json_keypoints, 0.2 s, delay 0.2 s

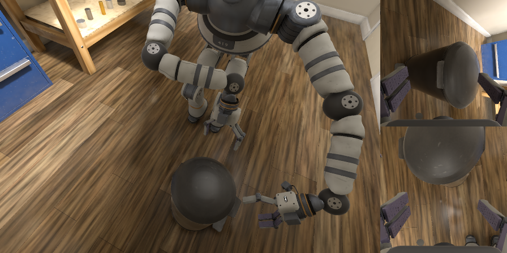R 399 150 444, 35 16 -92, -12 -97 -21, 120. L 585 336 409, 35 -68 -65, -7 -70 71, 120. Camera 787 142 1046, -54 -17 -83, -43 90 9
{"right": {"points": [356.6, 130.7, 554.1, 407.3, 217.6, 458.5, 390.9, 82.3, 428.5]}, "left": {"points": [543.6, 417.3, 486.1, 580.9, 286.4, 458.2, 590.1, 385.0, 359.2]}}

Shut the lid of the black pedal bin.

{"right": {"points": [356.6, 130.9, 554.1, 407.3, 217.7, 458.3, 390.9, 82.3, 428.6]}, "left": {"points": [543.7, 452.8, 529.2, 580.7, 321.9, 501.0, 589.8, 420.6, 402.1]}}
